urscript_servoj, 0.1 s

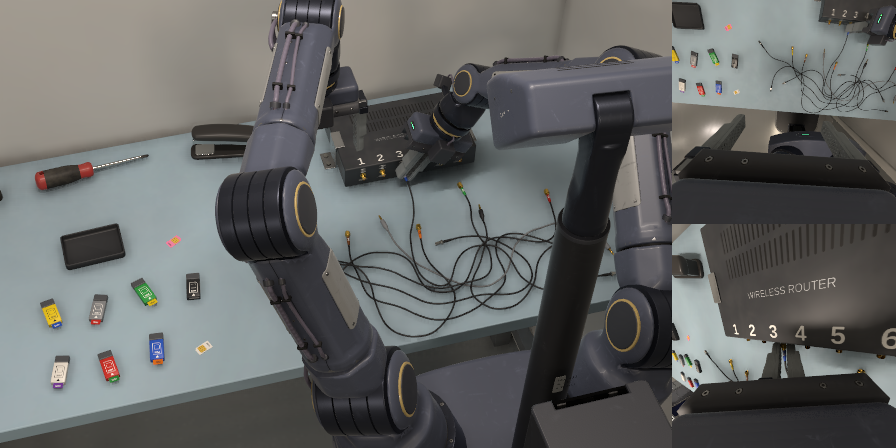R joints 0 59 12 73 -2 41 7, 603 -21 34, 11 49 -86, 0 -87 -50, 7. L joints -23 8 -1 87 -18 93 22, 392 183 347, 0 0 -100, 0 -100 0, 110. Torso joints 535. Camera -687 410 1446, 64 -15 -75, -24 -97 -1
servoj([-0.0046, 1.0308, 0.2058, 1.2798, -0.0307, 0.7147, 0.1267]) # right
rq_move(238) # right
servoj([-0.4033, 0.1325, -0.0240, 1.5236, -0.3216, 1.6172, 0.3864]) # left
rq_move(0) # left
set_torso([0.535])

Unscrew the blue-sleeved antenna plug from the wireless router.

servoj([-0.0380, 1.0284, 0.1751, 1.2739, -0.0473, 0.7232, 0.1564]) # right
rq_move(254) # right
